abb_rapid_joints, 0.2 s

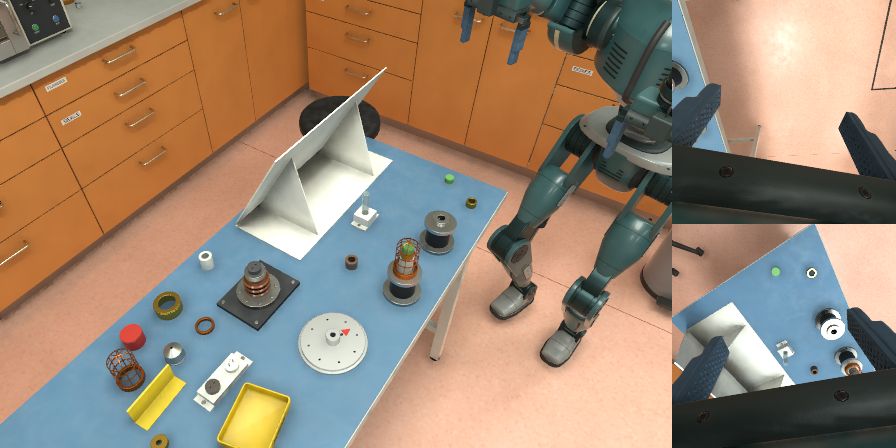R joints 118 40 -82 89 -67 115 -124, 437 -199 378, 0 0 -100, 0 100 0, 110. L joints 117 34 -93 83 -69 105 -129, 484 177 327, 0 0 -100, 0 100 0, 110. Torso joints 406. Base. Camera 1291 355 868, -44 -54 -72, -77 63 0
T_ROB_R: MoveAbsJ [117.9,39.6,-82.0,88.7,-67.2,115.2,-124.2], vmax, fine, tool0;
T_ROB_R: g_MoveTo 110.0;
T_ROB_L: MoveAbsJ [117.0,34.5,-92.8,83.1,-69.0,104.9,-129.0], vmax, fine, tool0;
T_ROB_L: g_MoveTo 110.0;
Set_torso [406.1];
Set_base [0.0,0.0,0.0];

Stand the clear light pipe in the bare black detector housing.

T_ROB_R: MoveAbsJ [117.9,39.4,-82.0,88.5,-67.2,115.2,-124.1], vmax, fine, tool0;
T_ROB_L: MoveAbsJ [117.0,34.6,-92.8,83.1,-69.0,104.9,-129.1], vmax, fine, tool0;
Set_base [3.2,8.4,-1.0];
